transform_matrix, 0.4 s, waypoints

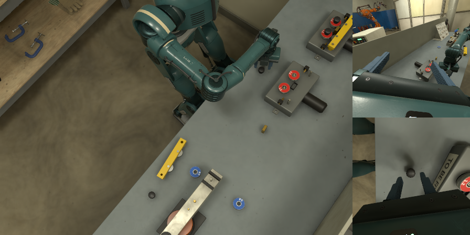R 388 35 56, 0 0 -100, 88 47 0, 46. L 428 323 375, 69 -71 -16, -71 -61 -34, 110. Base. Camera 699 -694 1438, -31 22 -93, 77 63 -11
right matrix: -0.471 0.882 0.003 0.388 0.882 0.471 0.000 0.035 -0.002 0.002 -1.000 0.056; gripper: 0.046
left matrix: -0.148 -0.710 0.688 0.428 -0.347 -0.614 -0.709 0.323 0.926 -0.344 -0.155 0.375; gripper: 0.110
base: 0.000 0.000 0.000

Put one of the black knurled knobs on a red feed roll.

right matrix: -0.471 0.882 -0.005 0.387 0.882 0.471 0.003 0.036 0.005 -0.003 -1.000 0.035
